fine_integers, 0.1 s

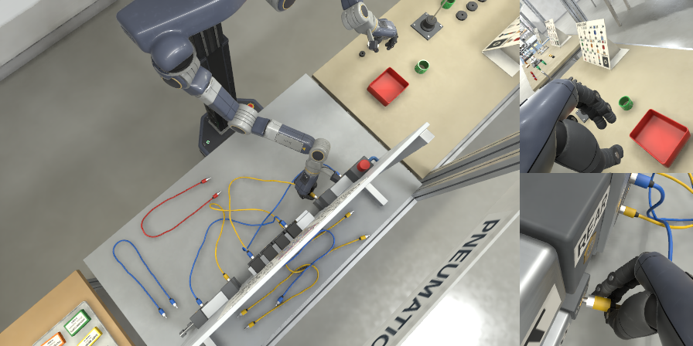R 621 -90 905, 38 15 -91, -3 -98 -17, 0, tips 4 46 120, 27 56 127, 7 53 125, -10 43 56, -22 42 51. L 405 458 1113, 17 14 -97, -44 -87 -21, 27, tips 15 -26 125, 23 -68 126, 6 -68 125, -10 -40 66, -21 -39 59. Base. Camera 642 -396 2173, -17 16 -97, 68 74 0
62094,-8964,90494,-29219,966,-5668,0,368,4551,12043,2739,5565,12687,664,5329,12545,-1022,4282,5611,-2177,4158,5114,40494,45787,111328,-28689,6976,-1993,2730,1510,-2589,12460,2343,-6814,12560,649,-6824,12532,-954,-4021,6613,-2121,-3906,5939,0,0,0

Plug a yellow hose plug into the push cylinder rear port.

63437,-8600,91288,-29072,676,-6018,0,1857,6934,10913,1916,3503,11772,481,3813,11641,-1058,4239,5558,-2120,4112,5151,40671,45805,111222,-28706,6981,-1963,2726,1504,-2600,12460,2343,-6875,12555,651,-6818,12535,-960,-4052,6601,-2092,-3928,5921,-6,4,1
